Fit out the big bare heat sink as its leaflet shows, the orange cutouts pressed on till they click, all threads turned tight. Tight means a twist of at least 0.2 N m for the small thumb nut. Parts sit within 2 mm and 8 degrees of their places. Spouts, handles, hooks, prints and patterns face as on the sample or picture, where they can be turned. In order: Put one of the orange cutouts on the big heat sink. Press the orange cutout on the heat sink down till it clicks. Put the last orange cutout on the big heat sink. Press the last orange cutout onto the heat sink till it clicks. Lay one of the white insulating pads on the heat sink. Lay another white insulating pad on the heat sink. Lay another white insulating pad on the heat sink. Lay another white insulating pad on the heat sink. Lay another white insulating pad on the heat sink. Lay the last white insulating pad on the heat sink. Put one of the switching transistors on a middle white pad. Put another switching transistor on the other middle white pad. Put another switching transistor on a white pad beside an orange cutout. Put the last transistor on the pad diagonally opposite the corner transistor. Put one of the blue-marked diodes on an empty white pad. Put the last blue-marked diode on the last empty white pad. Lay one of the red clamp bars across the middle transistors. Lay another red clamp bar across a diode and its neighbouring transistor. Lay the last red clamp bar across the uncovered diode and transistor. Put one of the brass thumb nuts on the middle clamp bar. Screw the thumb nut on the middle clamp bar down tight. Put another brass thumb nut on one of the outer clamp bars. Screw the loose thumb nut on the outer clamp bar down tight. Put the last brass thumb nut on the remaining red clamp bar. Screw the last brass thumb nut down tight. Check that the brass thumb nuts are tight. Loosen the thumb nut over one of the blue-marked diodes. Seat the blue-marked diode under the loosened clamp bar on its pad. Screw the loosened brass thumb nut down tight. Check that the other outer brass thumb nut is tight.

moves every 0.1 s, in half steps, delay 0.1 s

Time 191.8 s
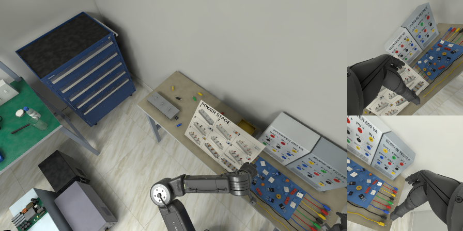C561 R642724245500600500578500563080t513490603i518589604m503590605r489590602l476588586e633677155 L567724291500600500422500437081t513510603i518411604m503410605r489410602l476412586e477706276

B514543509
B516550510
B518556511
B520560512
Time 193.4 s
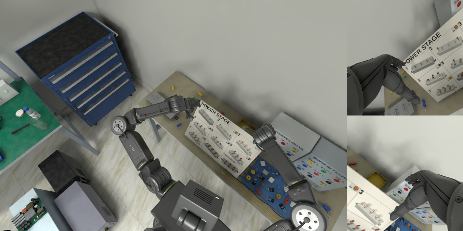C561 R592725342500600500570500572080t513490603i518589604m503590605r489590602l476588586e596676249 L512724379500600499430500428081t513510603i518411604m503410605r489410602l476412586e427706351

hold
hold
hold
hold
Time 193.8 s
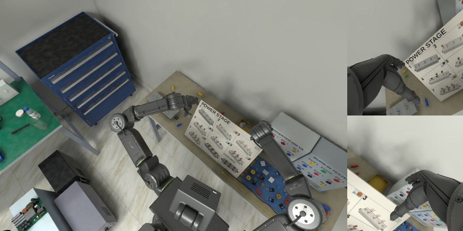C561 R591724345500600500570500572080t513490603i518589604m503590605r489590602l476588586e594676253 L511724381500600500431500428081t513510603i518411604m503410605r489410602l476412586e424706354

hold
hold
hold
hold
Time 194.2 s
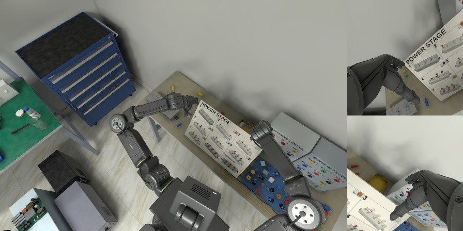C561 R591725345500600500570500572080t513490603i518589604m503590605r489590602l476588586e594677254 L511724381500600499431499428081t513510603i518411604m503410605r489410602l476412586e424707354

hold
E491501
E467504
E435507
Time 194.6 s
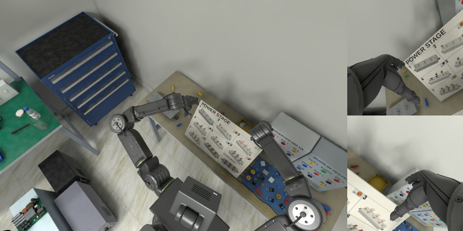C561 R591724345500600500570500572080t513490603i518589604m503590605r489590602l476588586e594676254 L511724381500600500431500428081t513510603i518411604m503410605r489410602l476412586e424706354

E405510
E392512
E399511
E428508
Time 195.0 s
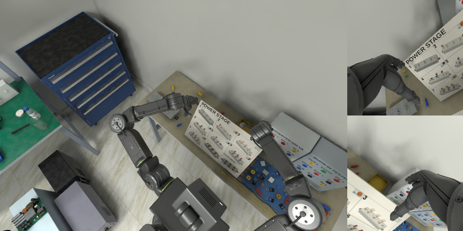C561 R591725345500600500570500572080t513490603i518589604m503590605r489590602l476588586e594676254 L511724381500600499431500428081t513510603i518411604m503410605r489410602l476412586e424706354

hold
hold
hold
hold
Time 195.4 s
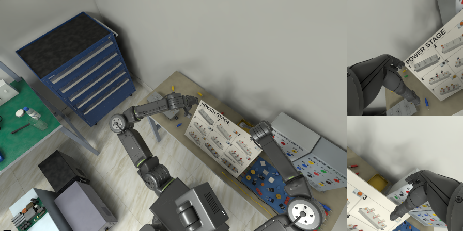C561 R591725345500600500570500572080t513490603i518589604m503590605r489590602l476588586e594676254 L511724381500600499431500428081t513510603i518411604m503410605r489410602l476412586e424706354

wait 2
R505500478
R512500454
R522498421
R529498394 L500498496
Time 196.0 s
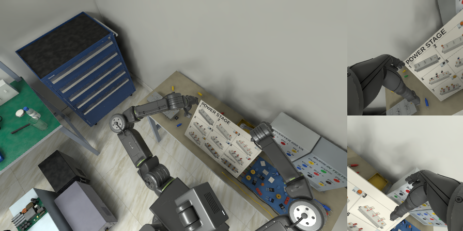C561 R591725343500600500570500572080t513490603i518589604m503590605r489590602l476588586e595676251 L511724381500600499431500428081t513510603i518411604m503410605r489410602l476412586e424706354

R535498368
R539498352e543506362
R540498350e535514354
R537502355e529526358
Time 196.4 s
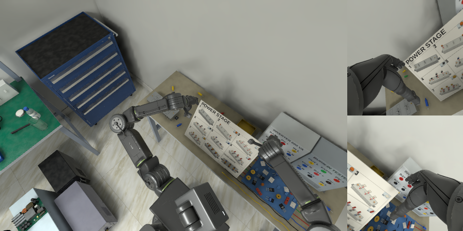C561 R597725323500600501570499572080t513490603i518589604m503590605r489590602l476588586e602676232 L511724381500600499431500428081t513510603i518411604m503410605r489410602l476412586e424707354

R534512371e524538373
R531524386e520546389
R524542407e516550410
R519562427e515550429
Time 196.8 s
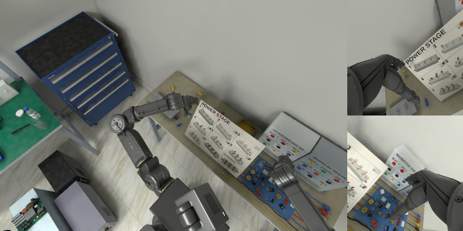C561 R602726303500600501570499572080t513490603i518589604m503590605r489590602l476588586e607681209 L511724381500600499431500428081t513510603i518411604m503410605r489410602l476412586e424707354

R512584450
R507602468
R504626484
R499640493
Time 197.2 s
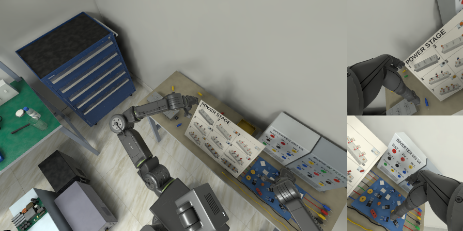C561 R606737291500600501570500572080t513490603i518589604m503590605r489590602l476588586e610690200 L511724381500600499431500428081t513510603i518411604m503410605r489410602l476412586e424707354

R497642496
R497628496e527564527
R497602496e523560516
R499572497e518554509
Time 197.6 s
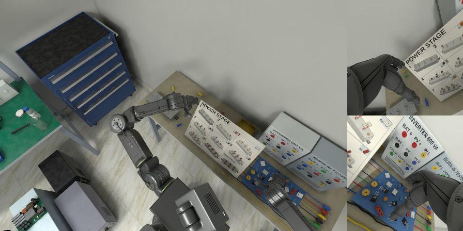C561 R606760290500600500570500572080t513490603i518589604m503590605r489590602l476588586e614699203 L511724381500600499431500428081t513510603i518411604m503410605r489410602l476412586e424707354

R499542497e510536507
hold
hold
hold
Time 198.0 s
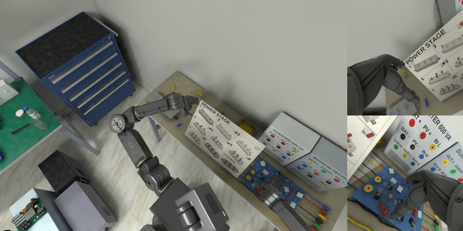C561 R606772290500600500570500572080t513490603i518589604m503590605r489590602l476588586e617707205 L511724381500600500431500428081t513510603i518411604m503410605r489410602l476412586e424706354

hold
hold
hold
R498498499
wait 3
Ri501500500r500493501l500499501
Rm501500500r500468497l501483506
Ri502500500m502500500r501447475l505456499
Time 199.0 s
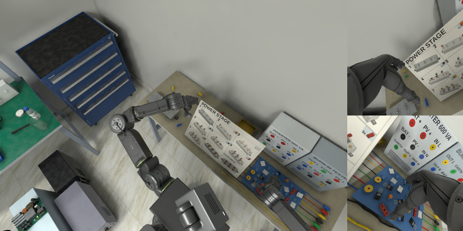C561 R606772290500600500570500572080t513490603i518589604m503590605r489588602l476588586e617707205 L511724381500600499431500428081t513510603i518411604m503410605r489410602l476412586e424706354

Rr502456458l506448476
Rr501478462l504466460
hold
Rl500501485
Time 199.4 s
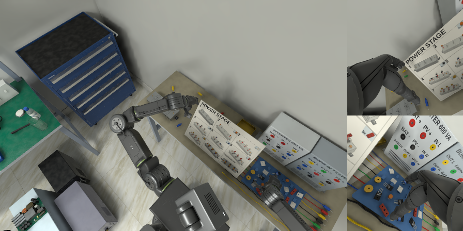C561 R606772290500600500570500572080t513490603i520589604m505590605r491534565l482532566e617707205 L511724381500600499431500428081t513510603i518411604m503410605r489410602l476412586e424706354

Rl500500496
R500502500500488500500t500505501i500492501m500494500r500501496l500500498
R502510501500468500500t500511501i500486501m500489500
R504516502500448500500t500512501i500487500m500488500e497530465
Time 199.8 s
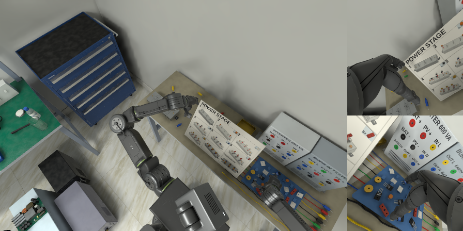C561 R606772290500600500569500573080t513491604i520587605m505588605r491533558l482533551e617707205 L511724381500600499431500428081t513510603i518411604m503410605r489410602l476412586e424706354

R504518502502438501500t500512500i500489500m500488500
R504518502502434501500t500512500i500488500m500488500
R504518502502434501500t500512500i500488500m500488500e496522478
R504520502500434500500t500512500i500490500m500488500e498520486
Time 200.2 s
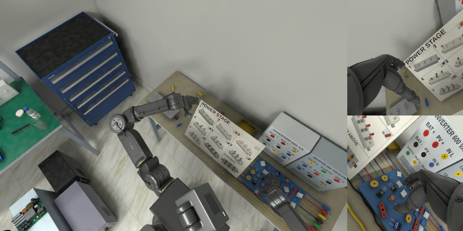C561 R606775291500600500542501591052t513506605i520569605m505572605r491534556l482533550e616711199 L511724381500600499431500428081t513510603i518411604m503410605r489410602l476412586e424706354

R505520503501434498500t500510500i500495500m500495500
R505518503503438499500t500503500i500497500m500495500
R500514504503450499500t500503500m500497500e502470519
R500506500t501508498i500494499m500494499r500500499l501500499e498444530
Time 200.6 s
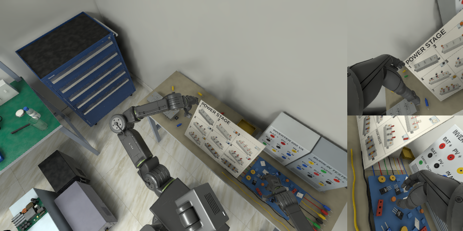C561 R607779291500600499505501600030t513518605i520560605m505562605r491534556l482533550e616714197 L511724381500600499431500428081t513510603i518411604m503410605r489410602l476412586e424707354

R501500498t500502500i500499500m500499500r501500500l501500500e496444525
Ri500501500
hold
hold
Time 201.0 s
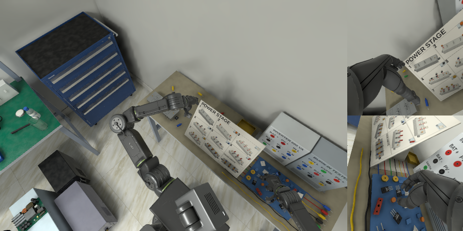C561 R608780292500600500492500600025t513521604i520558605m505559605r492534555l482533550e615706200 L511724381500600499431500428081t513510603i518411604m503410605r489410602l476412586e424707354

hold
R499498497
R499484488500502500500
R501468476500506500500e491506464
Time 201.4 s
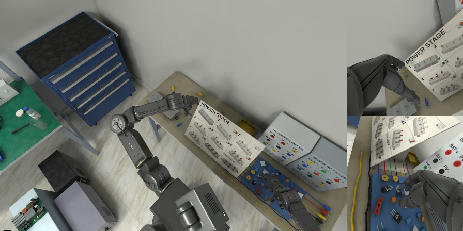C561 R608780292500600500492500600027t513520605i520559605m505559605r492534556l482533550e615706200 L511724381500600500431500428081t513510603i518411604m503410605r489410602l476412586e424707354

R503444459500512500500e484526434
R506424445500520500500e476542414
R507404432500528500500e466548402
R510394422500532500500e459544408
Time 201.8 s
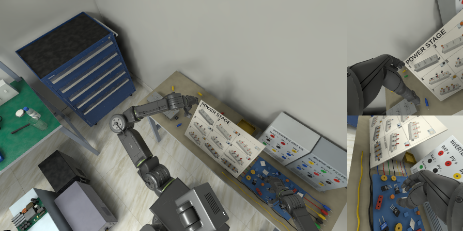C561 R608774288500600500496500600027t513520605i520559605m505559605r492534556l482533550e613709191 L511724381500600499431500428081t513510603i518411604m503410605r489410602l476412586e424706354

R509394424498534499500
R509400428497530501500
R507418441497524501500
R506436454499516502500
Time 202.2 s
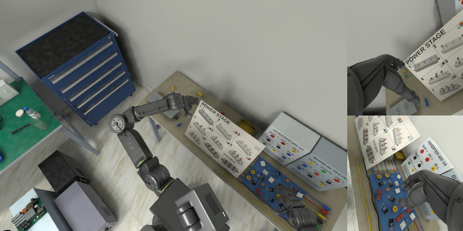C561 R610754274501600500517499599027t513520605i520559605m505559605r492534556l482533550e606716176 L511724381500600499431500428081t513510603i518411604m503410605r489410602l476412586e424706354

R501462471
R500480487
hold
hold
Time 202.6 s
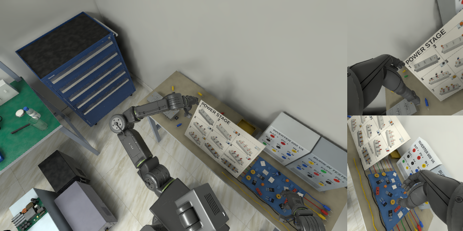C561 R611746268500600500524500597027t513520605i520559605m505559605r492534556l482533550e603718172 L511724381500600499431500428081t513510603i518411604m503410605r489410602l476412586e424706354

hold
hold
R496498498501502503500
R490498502503506508500
R482498504504512518500
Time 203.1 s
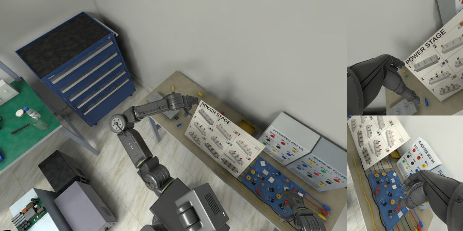C561 R611746268499600500524500597027t513520605i520559605m505559605r492534556l482533550e604718172 L511724381500600500431500428081t513510603i518411604m503410605r489410602l476412586e424706354

R473496509508518529500
R464492513512524542500
R458488517513532554500
R450482519515540568500
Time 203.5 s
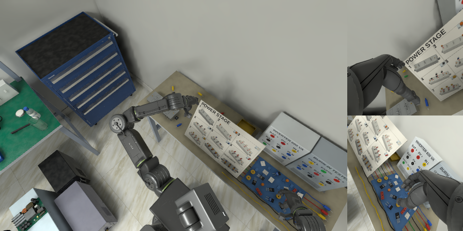C561 R607745270485599505532500595027t513520605i520559605m505559605r492534556l482533550e603718172 L511724381500600500431500428081t513510603i518411604m503410605r489410602l476412586e424706354

R446474522513546581500
R443466525513552594500
R444456528509558606500
R447446529506562617500
